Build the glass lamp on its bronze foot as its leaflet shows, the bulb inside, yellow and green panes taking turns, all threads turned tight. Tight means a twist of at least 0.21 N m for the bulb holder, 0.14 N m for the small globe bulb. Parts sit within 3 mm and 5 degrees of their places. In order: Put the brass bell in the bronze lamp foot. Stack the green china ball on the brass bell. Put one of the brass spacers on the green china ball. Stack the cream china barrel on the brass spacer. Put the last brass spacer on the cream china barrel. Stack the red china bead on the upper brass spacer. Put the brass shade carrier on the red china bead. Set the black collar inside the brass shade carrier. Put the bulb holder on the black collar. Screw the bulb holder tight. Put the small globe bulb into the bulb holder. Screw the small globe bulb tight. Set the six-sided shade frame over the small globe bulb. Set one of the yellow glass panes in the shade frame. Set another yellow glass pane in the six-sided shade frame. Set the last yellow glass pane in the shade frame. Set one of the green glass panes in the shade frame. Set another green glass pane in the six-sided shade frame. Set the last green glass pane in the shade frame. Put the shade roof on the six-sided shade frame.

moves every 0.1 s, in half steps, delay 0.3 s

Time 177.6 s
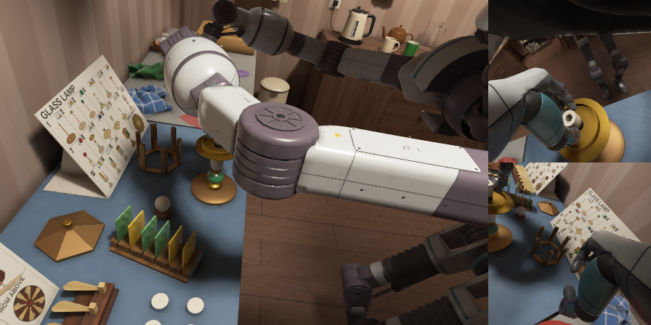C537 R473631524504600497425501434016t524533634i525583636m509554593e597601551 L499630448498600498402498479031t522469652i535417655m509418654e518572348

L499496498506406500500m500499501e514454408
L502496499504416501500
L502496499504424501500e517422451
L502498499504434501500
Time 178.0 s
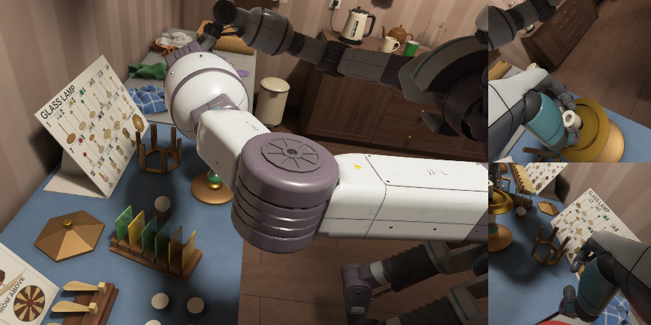C537 R473632524504600497425501434016t524533634i525583636m509554593e597602551 L498630447500600498449498414033t522469653i535416655m509417654e519568323

L500498500504442501500
L500500500502444501500e516412506
L500498500502444501500
L502498499500444500500e510448514
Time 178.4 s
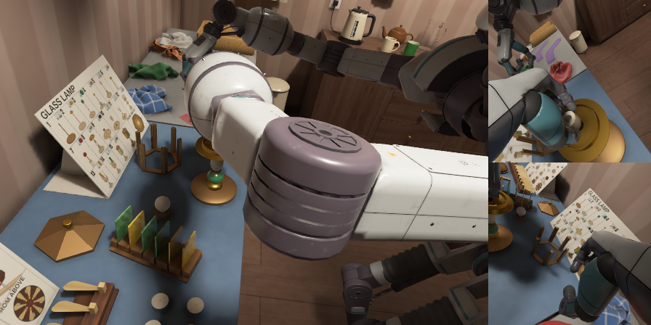C537 R473631524504600497425501434016t524533634i525583636m509554593e597601551 L499630447500600499500499400033t522469653i534416655m509416655e522553314

L502500499500444500500e498508501
L500502500501442502500e489548497
L498500499501442502500m501499500e486566494
Re500500500 L499500498498432501500e483572513
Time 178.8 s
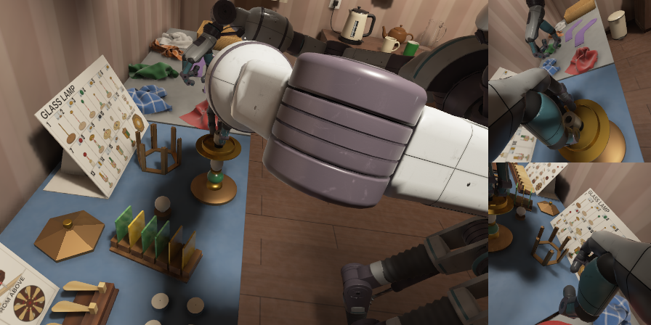C537 R473631524504600497425501434016t524533634i525583636m509554593e596601551 L499630447500600500538500408033t522469653i534416655m509416655e525538315

L500502500498416501500
L501500504499402502500
L501498504497388503500e487490604
L501500502496378501500
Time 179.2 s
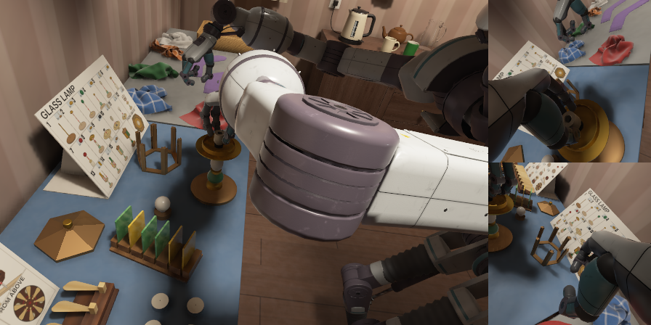C537 R473631524504600497425502434016t524533634i525583636m509554593e597601551 L499630447501600500573499431033t522469653i534416655m509415655e522550315

L501500502496374501500e495494639
L502500501496378501500e502492633
L502498501494396502500e508488617
L502500501494420502500e510482591
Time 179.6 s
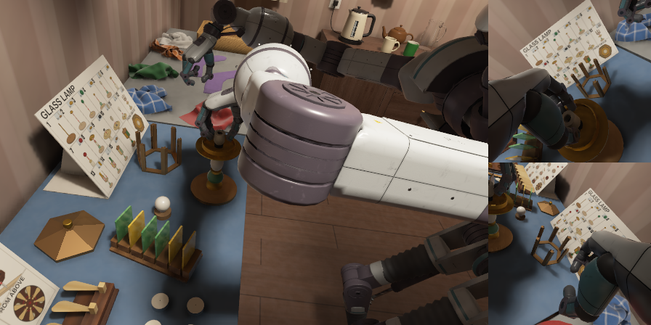C537 R474631524504600497425502434016t524533634i525583636m509554593e596602551 L499630447501600502600499499033t522469653i534416655m510415655e520552332

L501496502494454502500e509478558
hold
hold
L499500498
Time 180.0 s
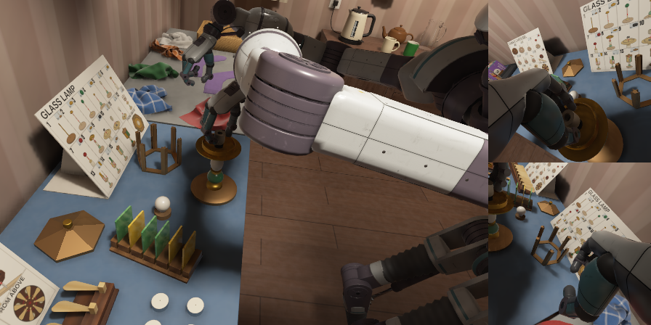C537 R473632524504600497425502434016t524533634i525583636m509554593e596602551 L499630447500600502575499566033t522469653i534416655m510415655e520551353

Lt500499500m500501500
Lt500496500i500504500m500504500
Lt500495500i500505500m500505500
L500500500500502500500t500495500i500505500m500505500
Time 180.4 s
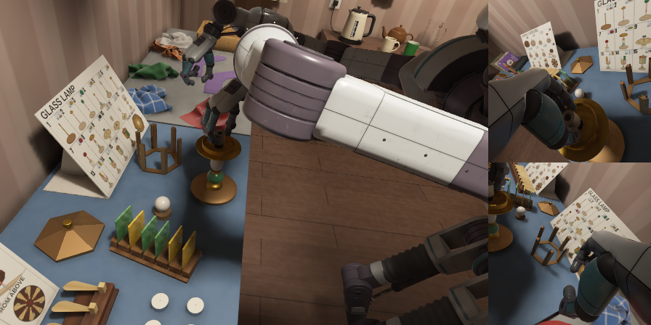C537 R473631524504600497425502434016t524533634i525583636m509554593e597601551 L499630447500600500570500571033t522469653i534416655m510415655e521549356

Lt500496500i500501500m499500500
L500500500502504499500t500494498i499503499m499504498
L500500500500504500500t501483495i498508497m499509496
L500500500500520500500t502474491i498514496m499514495
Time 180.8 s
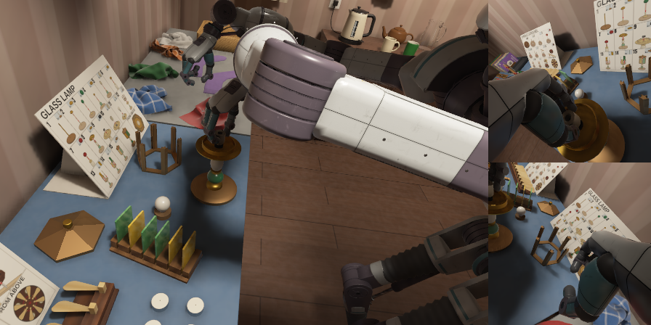C537 R473631524504600497425501434016t524533634i525583636m509554593e597601551 L499630447499600500571501571026t522465654i534419655m510419655e521549356

L500500500500548500500t502473491i498514496e499480463
L499498498502580499500t502473491i498515496m500513495
L498498499502606499500i498514496e500474402
L498500499502620499500e502484380
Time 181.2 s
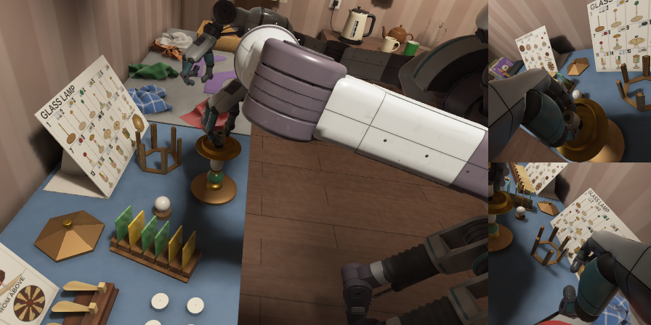C537 R473632524504600497425501434016t524533634i525583636m509554593e597601551 L499630447500600500577500564022t522463653i534421654m508420654e521549355

L498498499502624499500e506494371
L498498499502618499500
L498500499504606499500e509516397
L496500501504596499500e511508424
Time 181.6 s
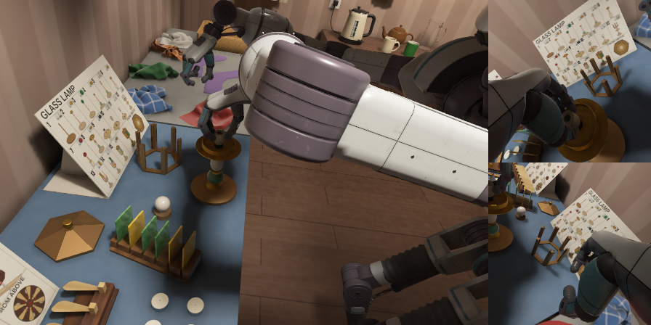C537 R474632524504600497425501434016t524533634i525583636m509554593e597602551 L499630447500600499600500495022t521463653i534422654m509421654e521544338

L496498501504582499500e512490449
L496498501504570499500
L496498501504562499500
L497498503501560498500
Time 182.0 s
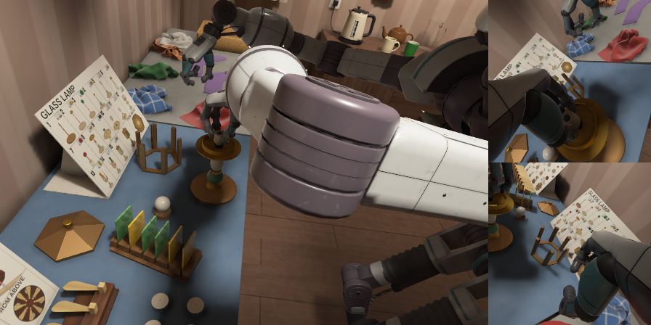C537 R473632524504600497425501434016t524533634i525583636m509554593e597602551 L499630447499600498571499430022t521464653i534422654m509421654e523545319

L497498503501558498500e497534488
L497500503501558498500e494536493
L497500503501560498500
L497500503501560498500e488564510
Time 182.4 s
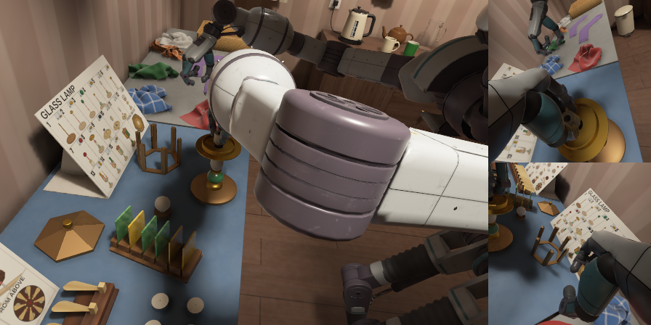C537 R473631524504600497425501434016t524533634i525583636m509554593e597602551 L499630447499600499534499406022t521464653i534422654m509421654e523546313

L497500503501564498500
L497500505499574498500
L499500504499582498500e484574559
L499502504499590498500
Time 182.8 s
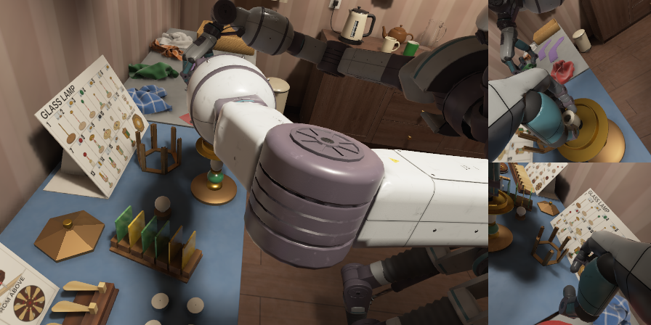C537 R474631524504600497425502434016t524533634i525583636m509554593e597602551 L499630447499600500493500400022t522464653i534422654m509421654e522556313

L500502506499602498500e487540604
L502502506498614499500
L502502506498620499500e496508641
L504502505496624499500
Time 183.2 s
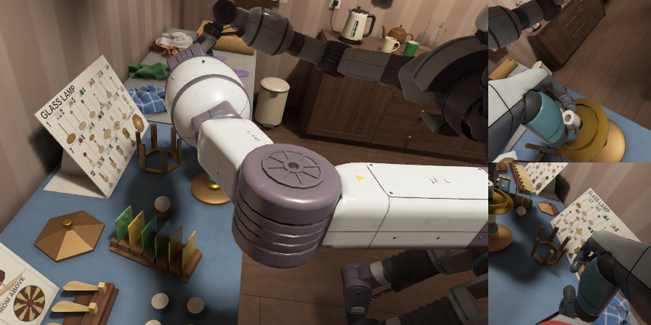C537 R473631524504600497425502434016t524533634i525583636m509554593e596602551 L499630447499600501439500421022t522464653i534422654m509421654e519570322

L504500505496626501500e509484641
L506500505496618501500
L506500505496600501500e514478588
L505500503496570499500
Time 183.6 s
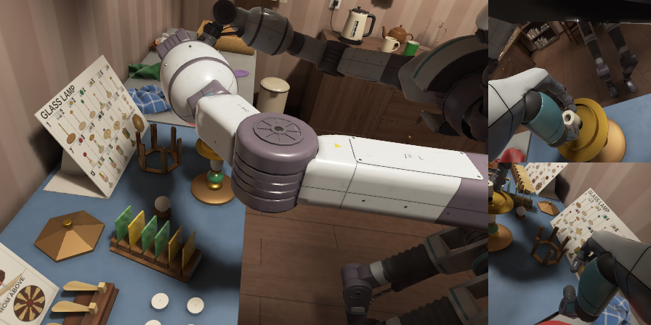C537 R473632524505600497425502434016t524533634i525583636m509554593e596601551 L498630447499600502400500493022t522464653i534422654m509421654e518574346

L505500503496536499500
hold
hold
L505500503498498501500t501477493i498510497m499509497
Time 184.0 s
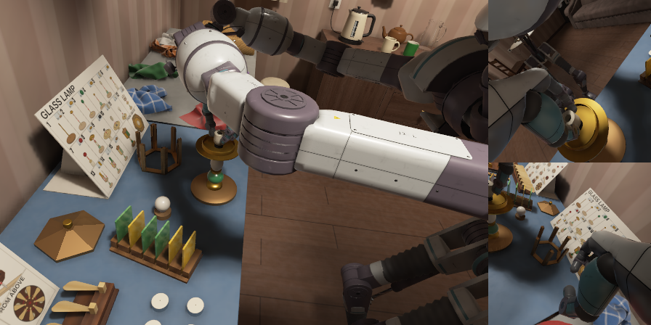C537 R473632524505600497425502434016t524533634i525583636m509554593e596602551 L498630447500600501414500551022t522464653i534422654m509421654e520570364

Lt500491498i499504499m500503499
L505500503500498500500t500501500i500499500m501500500
L505500503500492500500m500499500
L504500501500468500500i500499500
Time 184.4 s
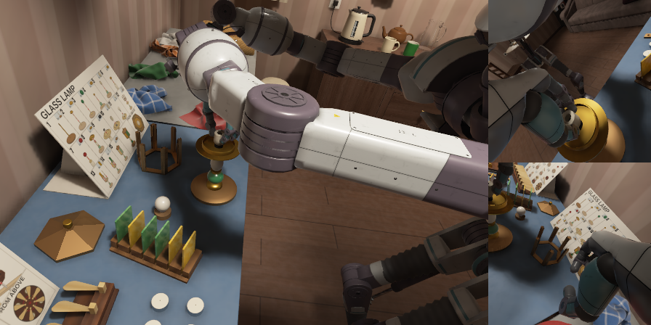C537 R473632524504600497425502434016t524533634i525583636m509554593e597602551 L498630447500600500415500552022t522464653i534421655m509421654e521570365

L502502501499438498500t500500499m500499500e492510465
L500502500499408498500t499501500i500498500m500497500
L499500498499388498500t500503500i500496500m500496500e488514397
L498500494502376499500
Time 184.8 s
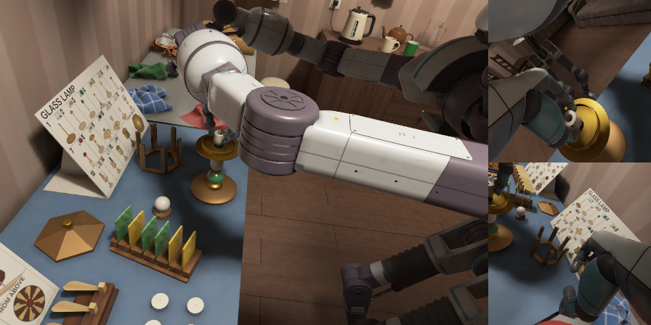C537 R474632524504600497425501434016t524533634i525583636m509554593e597602551 L499630448499600500408499540027t523467654i534419655m509420654e520571364

L496498495504374499500e494504360
L499498496504376499500
L499496498504382499500t499499500e508476372
L502498499506394498500
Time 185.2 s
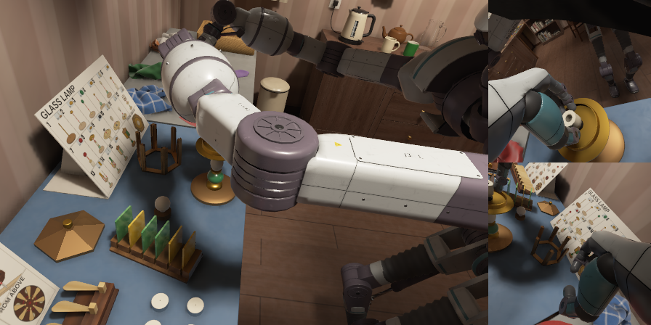C537 R473632524504600497425501434016t524533634i525583636m509554593e597602551 L499630447498600498407498464034t522470653i534416655m509416654e518573346

L500498500506408500500m500499500e515450410
L500498500506416500500
L500496500504426501500e515424458
L502498499504436499500
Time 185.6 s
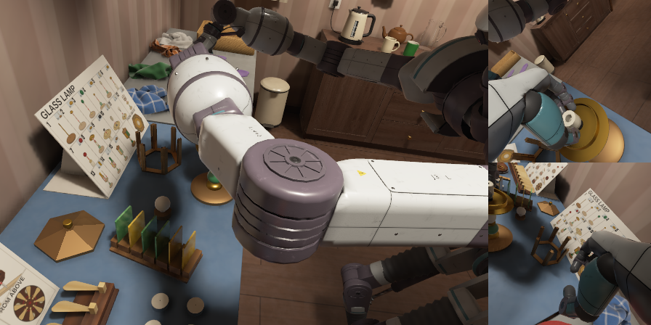C537 R473631524504600497425501434016t524533634i525583636m509554593e597602551 L499630447500600498459498409033t522469653i534415655m509416654e519569322

Re500500500 L502498499502442499500e514414492
L502502499502442499500
L500498500501442502500e514426511
L502500499501442502500e505476503
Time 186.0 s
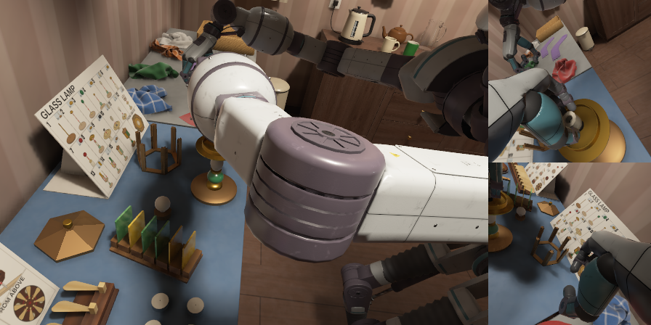C537 R473631524504600497425501434016t524533634i525583636m509554593e597601551 L499630447500600500507500400034t521469653i534415655m509415654e522555313

L502500499501442502500e494528495
L499502498500440500500e486566496
Re500498500 L498502499500436500500e485582505
L498502499498422501500e484564530
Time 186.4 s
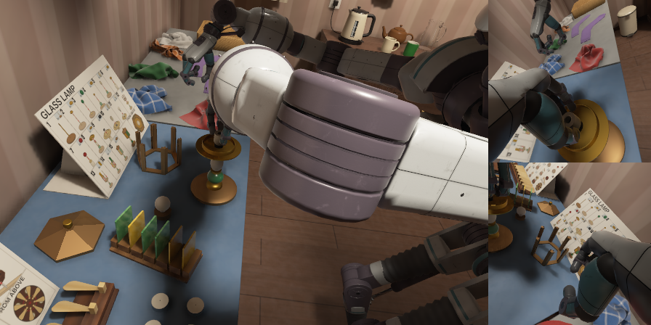C537 R474631524504600497425501434016t524533634i525583636m509554593e596602551 L499630447500600500546500411034t521469653i534415655m509415654e524542314

L501502502499408502500
L501498504497394503500e485502590
L503502503496382501500e486496615
L501500502496376501500e491490632
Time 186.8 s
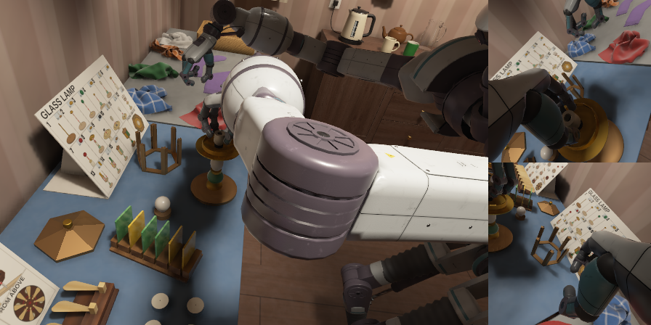C537 R473631524505600497425502434016t524533634i525583636m509554593e597602551 L499630447501600501582499443034t521469653i534415655m509415654e521556315

L501500502496376501500e498492632
L501498502494388502500e505480624
L502500501494406500500e513454613
Re500502500 L502498499494434502500e516444583
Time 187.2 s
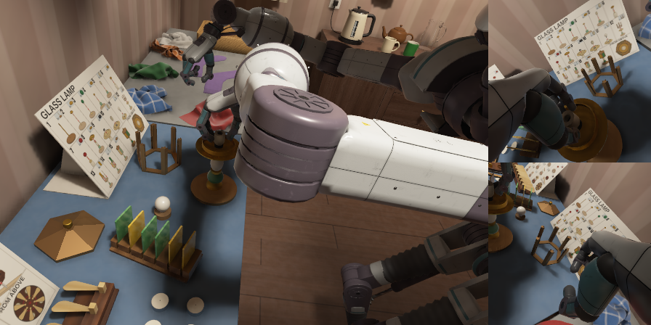C537 R473631524504600497425502434016t524533634i525583636m509554593e597602551 L499630447501600502598499520034t521469653i534415655m509415654e519556334

L502498499496466501500
hold
hold
hold
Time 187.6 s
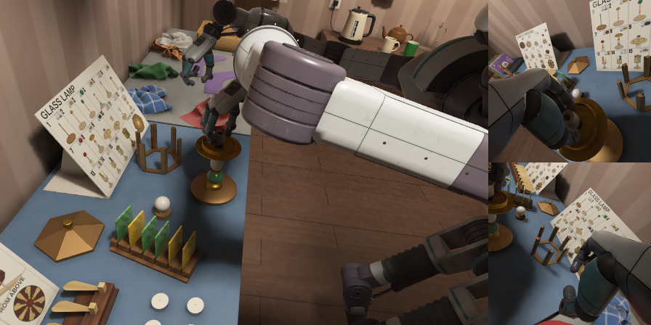C537 R473632524505600497425502434016t524533634i525583636m509554593e596602551 L499630447500600501571499571034t521469653i534415655m509415654e521550354

L498500501498502501500t500498500i500503500m500502500
Lt500494500i500506500m500505500
L500500500500504500500
Lt500495500i499506500m500505500
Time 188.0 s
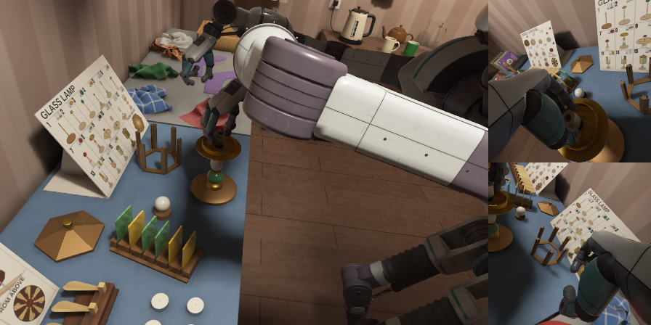C537 R473631524504600497425502434016t524533634i525583636m509554593e596602551 L499630447500600501570500572033t521469653i534415655m509415654e521549356

L502500499499504498500t500496499i499504499m500502499
L500500500499508498500t501485495i498508497m500507497
L501502502500530500500t502474491i498513495m499511495
L500500500501560502500t502472490i498515495m499513495e500474450
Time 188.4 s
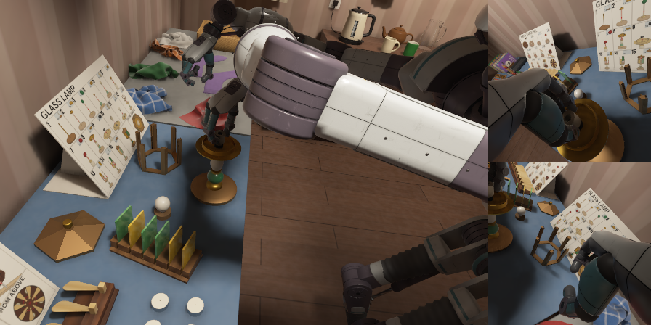C537 R473631524504600497425501434016t524533634i525583636m509554593e597602551 L499630447500600500571500570025t522465654i534420655m509419655e521548356

L499500498500592500500
L499498498502612499500t503473491e500476389
L498498499502622499500
L498500499502624499500e506502371
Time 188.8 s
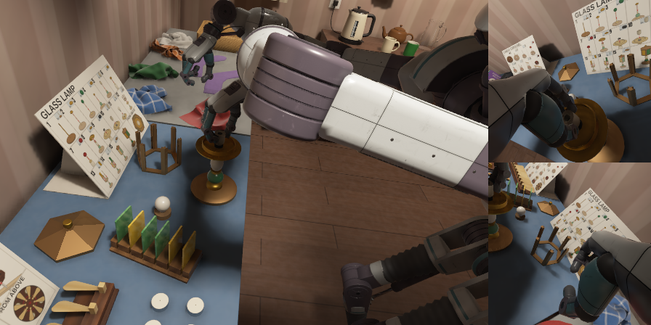C537 R473631524504600497425501434016t524533634i525583636m509554593e597602551 L499630447500600499588501547022t521463653i534421654m508420654e521546352

L498498499502612499500
L498498499504600499500e510510407
L496500501504588499500e511502430
L496498501504576499500e512486455
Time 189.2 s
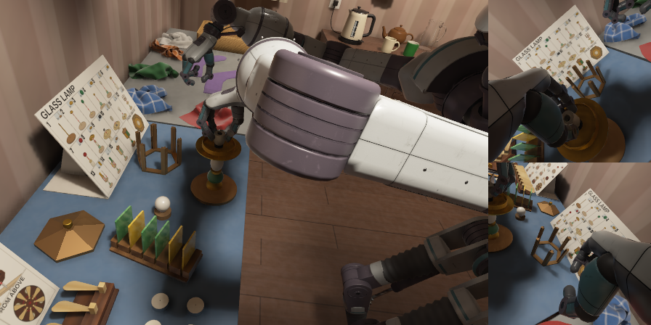C537 R473631524504600497425501434016t524533634i525583636m509554593e596602551 L499630447500600498594500466021t522463653i534422654m508421654e521544330

L496498501504564499500
L494498502503560497500
L494498502503560497500
L496498501502560499500e495538489
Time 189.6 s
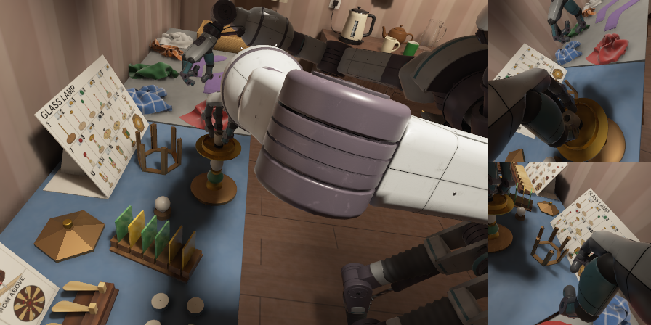C537 R473631524504600497425501434016t524533634i525583636m509554593e597602551 L499630447499600499560500420021t522463653i534422654m508421654e523543317

L497500503502558499500e491542498
L497500503501558498500
L497500503501560498500
L497500503499568498500e486582523
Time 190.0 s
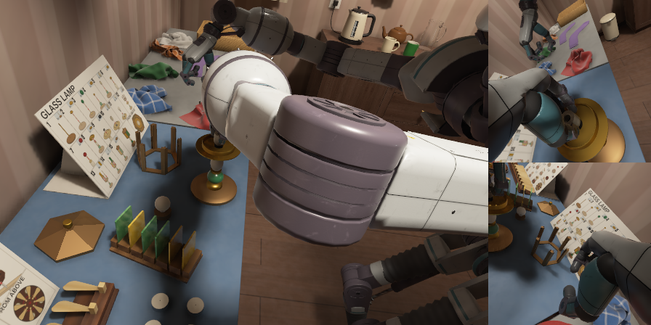C537 R473631524504600497425501434016t524533634i525583636m509554593e597602551 L499630447499600499522500402021t522463653i534422654m508421654e523547313

L497500505499576498500t500472490
L499500504499582498500e486564558
L499502504499592498500
L499502504499604498500e486538608
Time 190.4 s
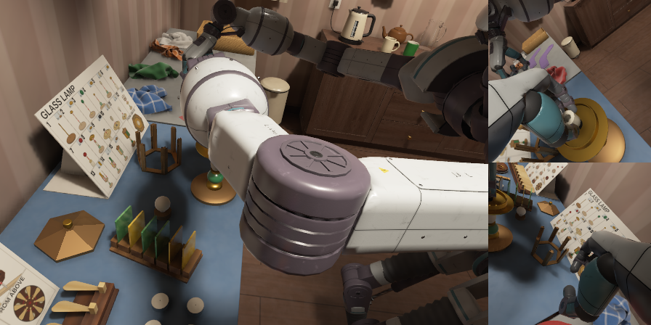C537 R473631524504600497425502434016t524533634i525583636m509554593e597602551 L499630447499600500478499403021t523463653i534422654m508421654e521561314

L502502506498616499500
L502502506498622499500e497506643
L504502505496626499500
L504500505496626501500e510484639
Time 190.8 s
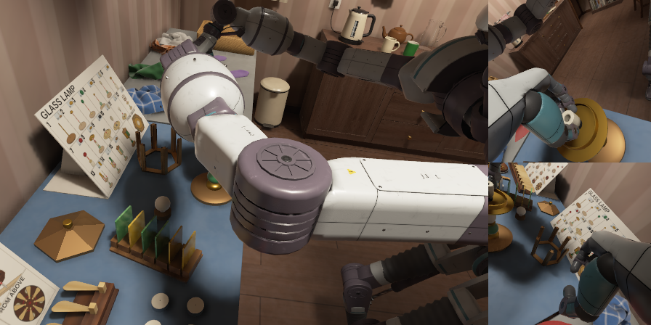C537 R473631524504600497425502434016t524533634i525583636m509554593e597602551 L498630447499600501422500437021t522463653i534422654m508421654e518572328

L506500505496614501500
L506500505496594501500e513478586
L506500505496564501500
L506500505496530501500
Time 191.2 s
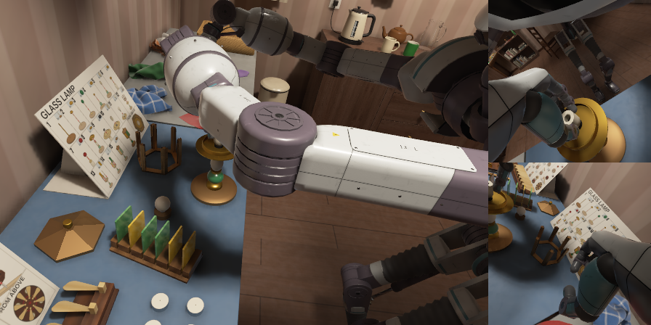C537 R473632524505600497425502434016t524533634i525583636m509554593e596602551 L498630447500600502402499518021t522463653i534422654m508421654e519573354

hold
hold
Lt499480494i498509497m500508497
Lt500494498i499503499m500502499
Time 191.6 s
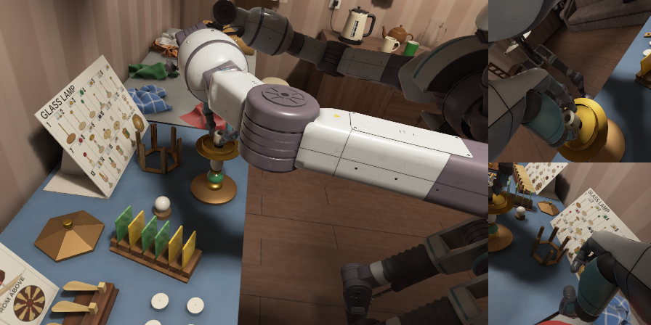C537 R473632524505600497425502434016t524533634i525583636m509554593e596602551 L498630447500600501415499552021t522463653i534422654m508421654e521570365

L505500503500498500500t500501500i500499500m500499500
L505500503500492500500
L505500503499470498500i500499500m500499500
L502500501499444498500t499500500m500499500e494510464
L500502500500414500500t499502500i500497500m500497500
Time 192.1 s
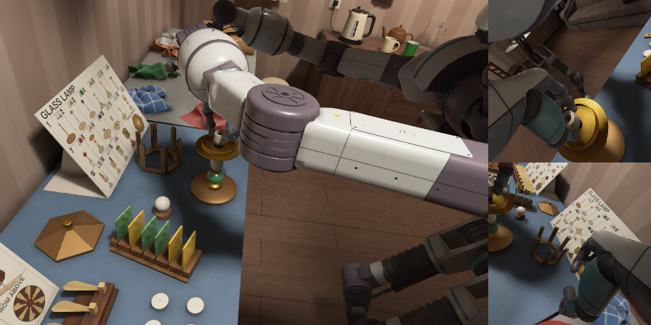C537 R473631524504600497425502434016t524533634i525583636m509554593e597602551 L498630447499600501414499552025t523466653i534421654m508420654e521570365

L499502498500394500500t499502499i500496500e487514406
L499502496501384498500
L499498496503382497500i500499500e494504368
L499498496504380499500
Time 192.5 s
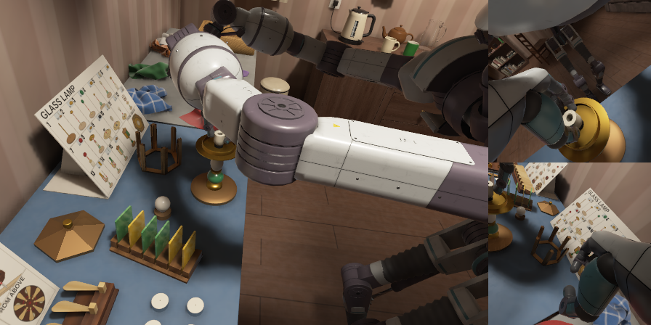C537 R473632525504600497425501434016t524533634i525583636m509554593e597602551 L499630448498600499401499510030t522468653i534418655m508418654e519572359

L499496498504382499500t501500500i500501500e508480364
L501498498506392498500i499500500m500499500
L500496500506402500500t500500501e514454406
L500498500504414501500
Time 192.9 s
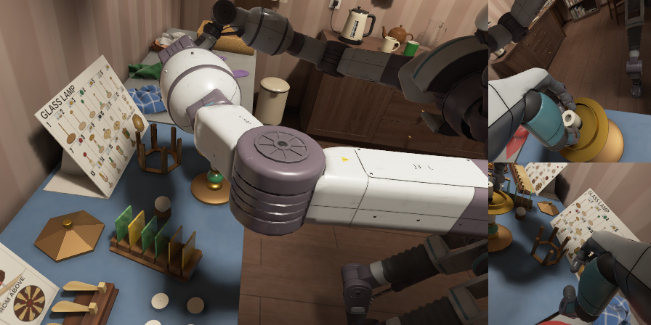C537 R473631524504600497425501434016t524533634i525583636m509554593e597602551 L498631447499600498425498434032t522469652i534416655m508417654e518572335

L500496500504424501500i500499500e515426452
L502500499504432499500m501499500
L502498499504436501500
L502500499502440501500e516410504
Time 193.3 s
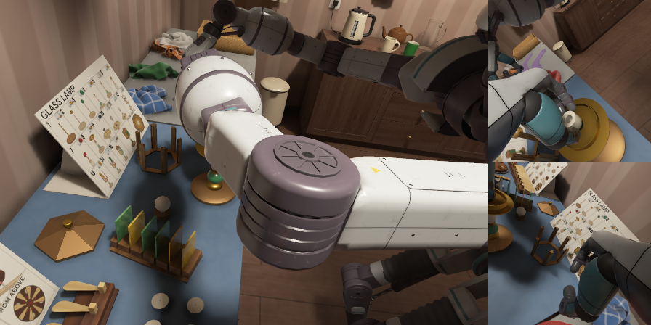C537 R473631524504600497425501434016t524533634i525583636m509554593e597601551 L499630447500600499481499402033t522469653i533416655m508416654e520563317

L502498499501442502500e515416514
L502500499500442500500e507460510
L500500500500442500500e498510499
L499504498500434500500e487562498
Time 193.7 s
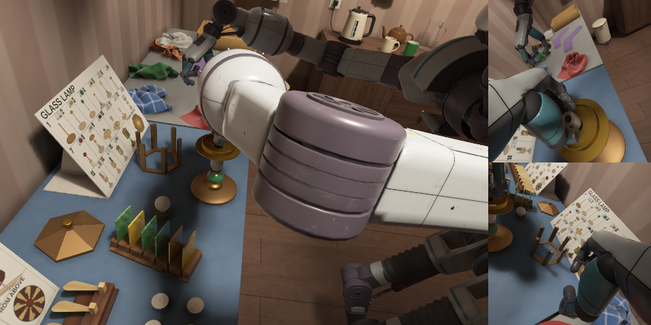C537 R473632524504600497425501434016t524533634i525583636m509554593e597602551 L499630447500600500524500403034t522469653i534415655m509415654e523547314

Re502502499 L498500501501422502500e481588506
L500502500499412502500e481570528
L499498502499402502500
L501500504498392501500e486498594
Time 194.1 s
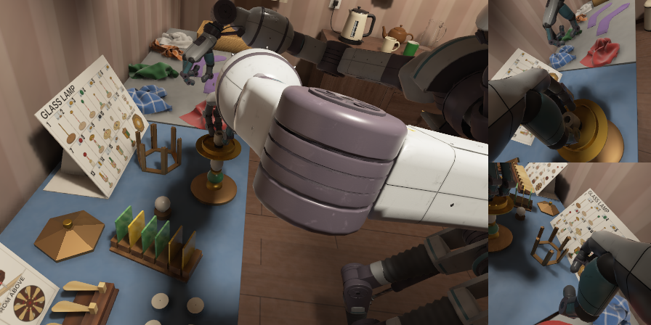C537 R473631524504600497425501434016t524533634i525583636m509554593e597602551 L499630447501600500563499422033t522469653i534415655m509415654e523546314

L501502504496386501500
L501500502496382501500e494484627
L502502499494382502500e498494628
L500498500494384502500e505494628
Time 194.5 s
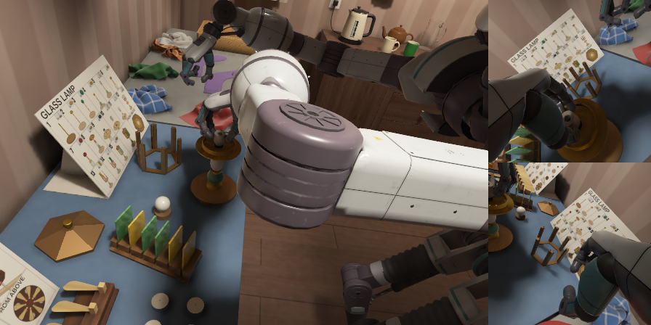C537 R473631524504600497425502434016t524533634i525583636m509554593e596602551 L499630447501600502598499481033t522469653i534415655m509415654e520555324

Re503494503 L502500501494398500500e507504607
L501500502494418502500
L500498500496452501500
L502502499496480499500
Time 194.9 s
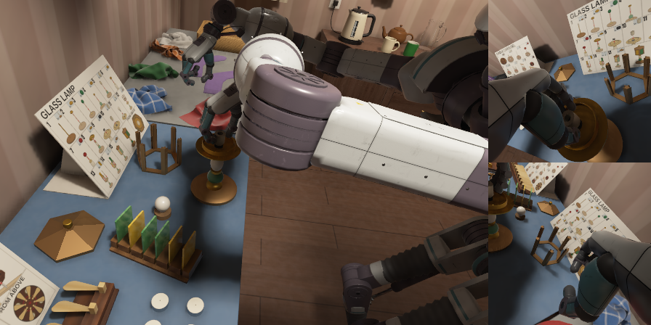C537 R473632524505600497425502434016t524533634i525583636m509554593e596602551 L499630447500600502582498558033t522469653i534415655m509415654e519555347

hold
hold
hold
Lt499496500i500503500m500502500
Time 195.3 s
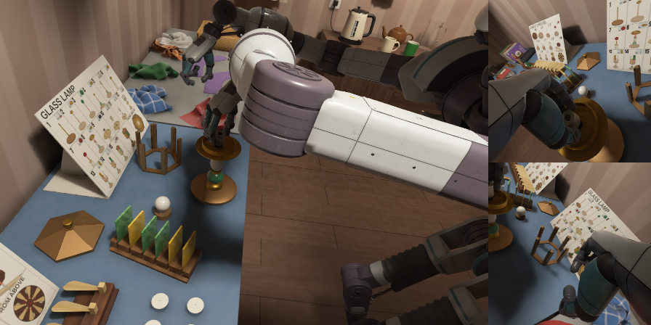C537 R473631524505600497425502434016t524533634i525583636m509554593e597601551 L499630447500600500561500579033t522469653i534415655m509415654e520557357

L500500500500502500500t499494500i500505500m500504500
Li500505500m500504500e502486499
L500500500500504500500t500495500i500499500m500504500e504472499
Lt501495498i500503499m500501499
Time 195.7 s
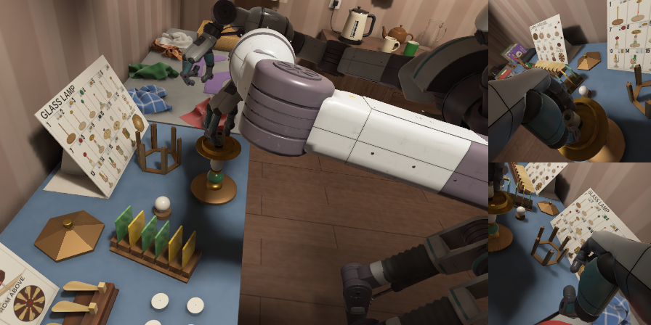C537 R473631524504600497425501434016t524533634i525583636m509554593e597601551 L499630447500600500562500579030t521467653i534417655m509416654e520557358

L500500500500508500500t502484495i499508497m499506497
L498498501500528500500t502480493i498511497m499509496e501470483
L498498501502552499500m499509497
L499498498502580499500t502479493i499511497m500509497e500462435
